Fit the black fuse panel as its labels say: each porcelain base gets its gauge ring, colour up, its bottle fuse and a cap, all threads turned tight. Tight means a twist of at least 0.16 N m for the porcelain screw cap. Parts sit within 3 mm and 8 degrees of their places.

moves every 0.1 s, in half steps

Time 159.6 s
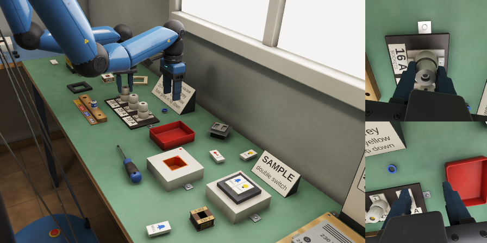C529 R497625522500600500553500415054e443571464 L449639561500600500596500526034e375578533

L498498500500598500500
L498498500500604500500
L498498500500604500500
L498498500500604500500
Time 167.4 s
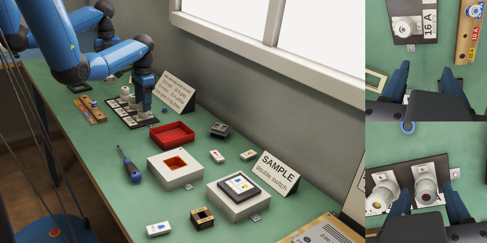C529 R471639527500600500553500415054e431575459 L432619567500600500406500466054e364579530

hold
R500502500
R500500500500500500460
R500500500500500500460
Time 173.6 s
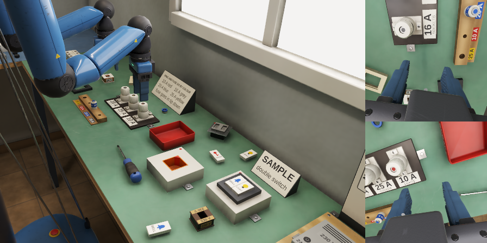C529 R471620508500600501544501410053e425578446 L432619567500600500406500466054e364579530

hold
hold
R500500502498500500500
hold
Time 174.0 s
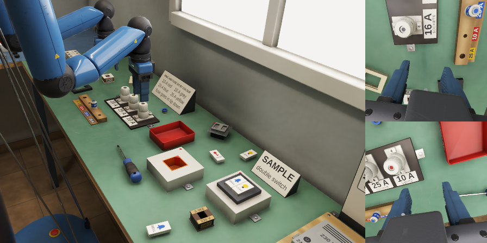C529 R471620508500600500546500411053e424578446 L432620567500600500406500466054e364579530

hold
hold
hold
R500500500
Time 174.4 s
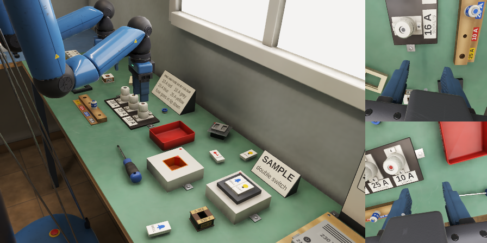C529 R471620508500600500546500411053e424578446 L432619567500600500406500466054e364579530

hold
hold
hold
hold
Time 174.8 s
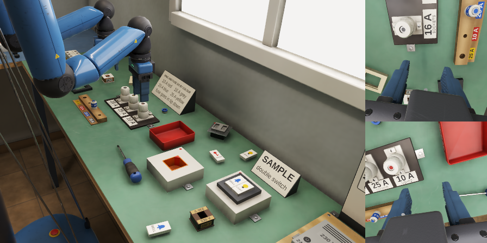C529 R471620508500600500546500411053e424578446 L432619567500600500406500466054e364579530

hold
hold
hold
hold
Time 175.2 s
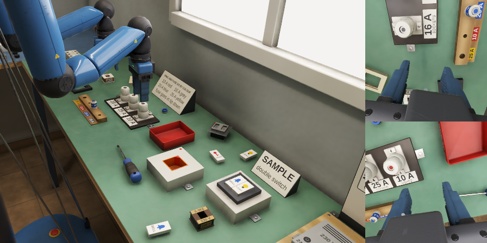C529 R471620508500600500546500411053e424578446 L432619567500600500406500466054e364579530

done
